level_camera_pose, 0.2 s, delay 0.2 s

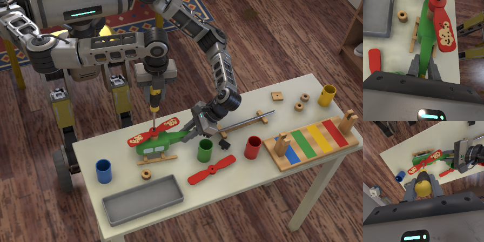R -11 1017 862, 0 100 -1, 97 0 24, 33. L 90 1244 886, -62 77 -15, -24 0 97, 21. Base. Camera 1308, 5 79 61, 100 -7 0
R497754465500600499597500524033 L523811472438577485476500597021 B500500500

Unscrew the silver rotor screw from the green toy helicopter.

R497755466500600499546501589023 L523811472438577485476500597000
